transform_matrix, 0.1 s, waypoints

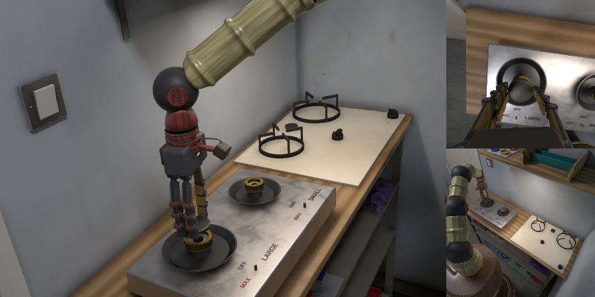R 608 501 156, 0 0 -100, 18 -98 0, 58. Base. Camera 86 1131 699, 51 -74 -43, -84 -53 -10
matrix: 0.984 0.178 0.000 0.608 0.178 -0.984 -0.002 0.501 -0.001 0.002 -1.000 0.156; gripper: 0.058
base: 0.000 0.000 0.000

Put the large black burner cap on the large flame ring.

matrix: 0.984 0.179 0.008 0.608 0.179 -0.984 0.001 0.501 0.008 0.001 -1.000 0.156; gripper: 0.053
base: 0.000 0.001 0.000
